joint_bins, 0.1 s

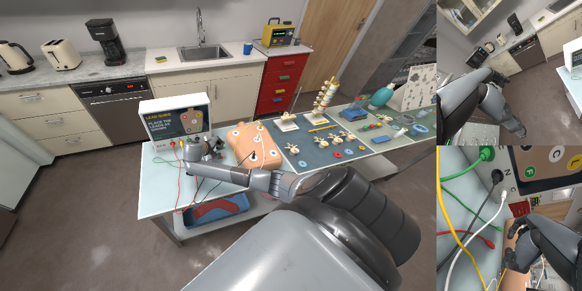R joints 17 32 -38 89 -17 -104 61, 522 -357 56, -30 -54 -79, 77 -63 13, 9, tips 17 28 108, 26 64 109, 6 44 75, -13 40 67. L joints 88 90 -39 108 95 -97 42, 522 295 598, 0 0 -100, -100 0 0, 96, tips 17 13 122, 29 -106 123, 6 -107 125, -18 -107 121. Torso joints 708. Base. Head -36 47. Camera 115 -46 662, 55 -40 -74, -59 -81 0

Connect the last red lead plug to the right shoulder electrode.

132 125 122 116 125 128 128 25 128 128 128 128 128 128 128 128 128 128 128 128 128 128 128 128 128 128 128 255 128 128 128 128 128 128 128 128 128 128 128 128 128 128 128 128 128 128
